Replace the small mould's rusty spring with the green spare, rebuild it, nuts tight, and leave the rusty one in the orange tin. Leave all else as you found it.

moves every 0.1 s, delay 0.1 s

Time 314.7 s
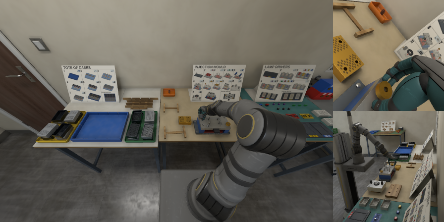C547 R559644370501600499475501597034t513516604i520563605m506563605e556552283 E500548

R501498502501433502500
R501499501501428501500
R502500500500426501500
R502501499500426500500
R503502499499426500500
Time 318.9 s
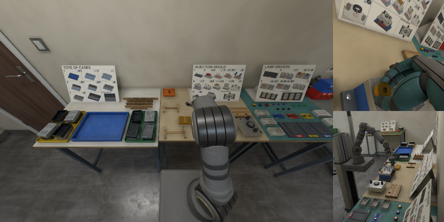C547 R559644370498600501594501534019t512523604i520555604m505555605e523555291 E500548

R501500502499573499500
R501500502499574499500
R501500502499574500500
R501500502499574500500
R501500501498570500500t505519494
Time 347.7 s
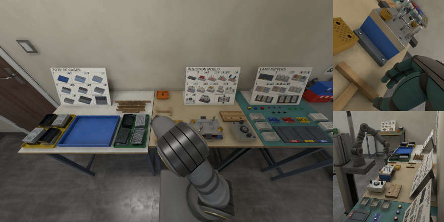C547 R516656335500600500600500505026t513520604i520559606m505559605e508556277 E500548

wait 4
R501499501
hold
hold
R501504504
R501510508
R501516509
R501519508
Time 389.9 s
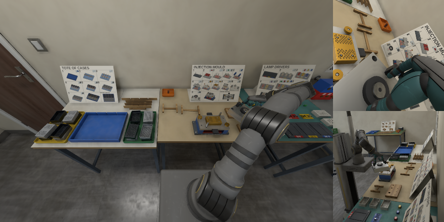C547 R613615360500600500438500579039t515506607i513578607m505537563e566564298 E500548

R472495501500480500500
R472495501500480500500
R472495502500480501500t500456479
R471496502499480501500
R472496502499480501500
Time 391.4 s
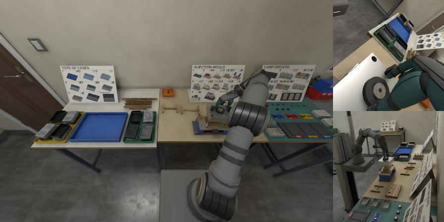C547 R578616362500600500400500501039t514505607i513577607m505537563e558563302 E500548

R494509500499496500500
R499504499i499541476
Rt500456478
Rt501456478i499541476
hold
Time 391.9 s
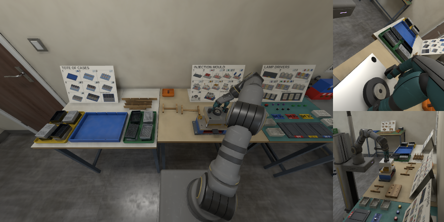C547 R576620363500600499400500498039t513505607i513577607m505537563e557564303 E500548

Rt502456479i500541477
hold
hold
Ri500541477
Rt501457480i500541477
hold
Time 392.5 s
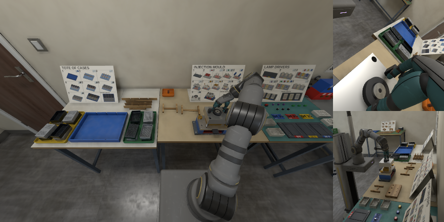C547 R576620362500600499400500498039t514505607i513577607m505537563e557564303 E500548

Rt501457480i500541477
Rt501457480
hold
Ri500541477
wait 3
Rt500457480
hold
Rt500457479
hold
Rt499457479
hold
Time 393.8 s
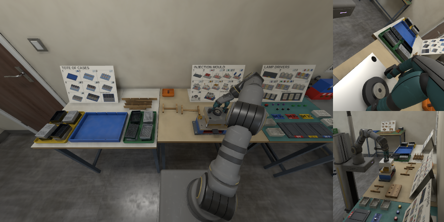C547 R576620362500600499400500498039t514505607i513577607m505537563e557564303 E500548

R500496499501500500500t499458480
R500497499502500501500
R500497498
R501497498502500501500
R501497498502500500500t500459481
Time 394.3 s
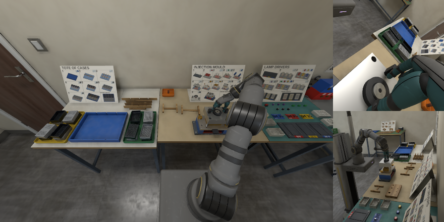C547 R576620362499600501400499498039t514505607i513577607m505537563e557563302 E500548

hold
hold
R499497499i499541476
R499499499t500460482i499541477
R499501499
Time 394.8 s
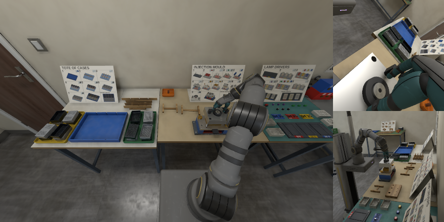C547 R577621362500600503400500498039t514505607i513577607m505537563e557563302 E500548

R500501500
R500501500
R500500499
R500500499t501460482
hold
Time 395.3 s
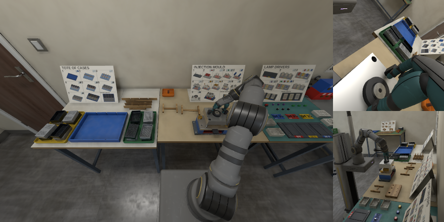C547 R576623362499600503400500498039t514505607i513577607m505537563e557563302 E500548

hold
Rt500460482
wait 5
Rt499460482
hold
hold
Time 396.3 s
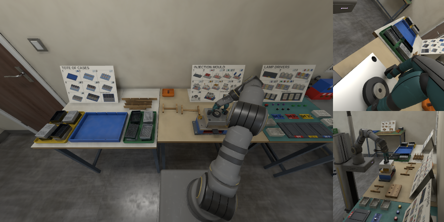C547 R577624362500600503400500498039t514505607i513577607m505537563e557563302 E500548

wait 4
Rt499460482
hold
hold
R500500499
R500506499t499460482
R500511499
R500513499
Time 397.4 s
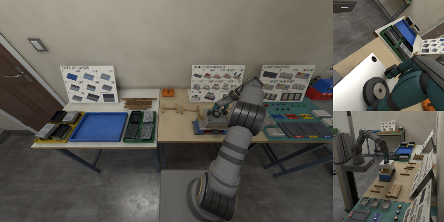C547 R577626362500600503400500498039t514505607i513577607m505537563e558564303 E500548

R500513499
R500511499
R500508500
R499504500
R499502499i500541477
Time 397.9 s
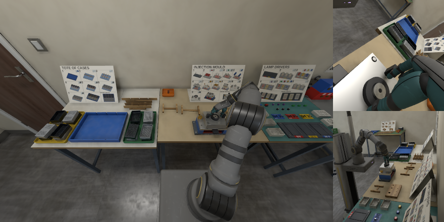C547 R577632362500600503400500498039t514505607i513577607m505537563e558565304 E500548

R499501499
hold
hold
Ri501541477
Ri501541477
hold
Ri502541477
Ri502541477
Ri502541477
Ri502541477
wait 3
Ri503541477
Ri503541477
Ri503541477
Rt499467487i502537482
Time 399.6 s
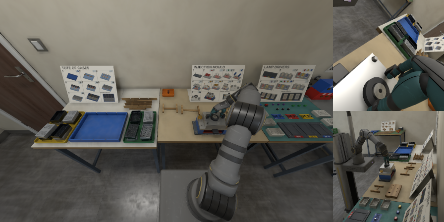C547 R577633362500600503400500498039t513505607i513577607m505537563e558565304 E500548

Rt499488496i500509497
Rt499498497i499497498
Rt500499497i500496498
Rt499503498
Rt500506499i500497499
R501501500t500503500i500496500
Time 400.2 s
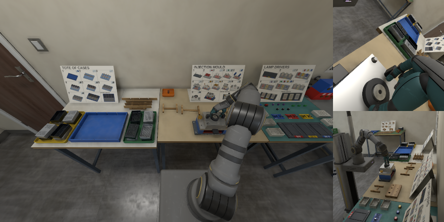C547 R577633362500600503400500498031t513510604i513570605m505537563e558565304 E500548

Rt500500501i500498500
Rt501522497i502477496m500500498
Rt504540486i505461485m500500497
Rt505544481i506459481
R500497500t499486502i498516503m500500501
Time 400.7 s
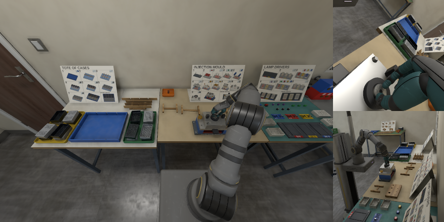C547 R577633362500600503400500498000t514535599i516542599m506537560e558565304 E500548

R500493500
R500485500
R501477500
R500475500
R500479500
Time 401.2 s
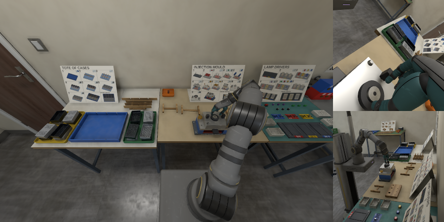C547 R577626362500600503400500498025t512514605i512565605m506537562e558564303 E500548

R500487500
hold
hold
hold
R501499500e497501503
R505496499t500495500i500506500
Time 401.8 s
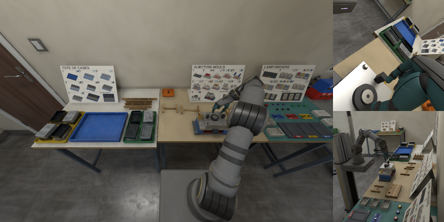C547 R577623362499600503400500498026t512513605i512565605m506537562e558563303 E500548

R509493498t500489500i500511500
R515490497499500500500t500484500i500516500
R519489496t500486500i500513500
R522488495
R522487495499500500500
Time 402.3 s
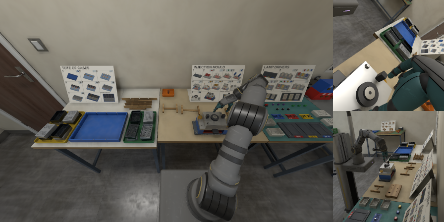C547 R582620361500600502400500498050t512497605i512582605m506537562e560565304 E500548

R522486495
R521486495
R521486495499500500500
R521487495
R519489496
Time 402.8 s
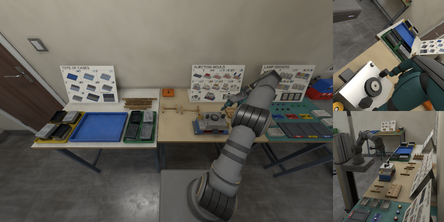C547 R591614359500600501400500498052t512495605i512583605m506537562e566569305 E500548

R516491496499500499500e516510498
R510494497e512506497
hold
hold
hold
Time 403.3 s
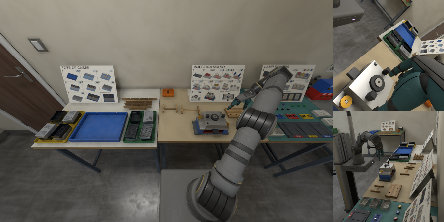C547 R597610357500600500400500498052t512495605i512583605m506537562e570572304 E500548

hold
hold
hold
hold
R499500500
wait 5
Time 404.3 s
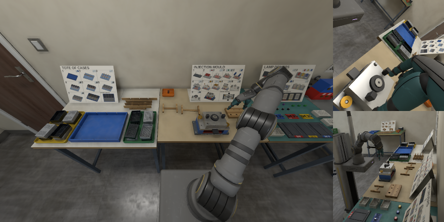C547 R596611357500600500400500498052t512495605i512583605m506537562e570572304 E500548

hold
hold
hold
hold
hold
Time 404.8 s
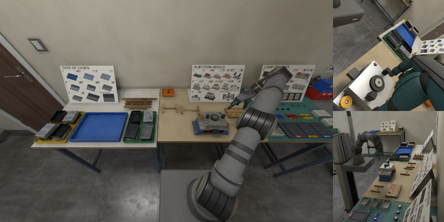C547 R596611357500600500400500498052t512495605i512583605m506537562e570572304 E500548

done
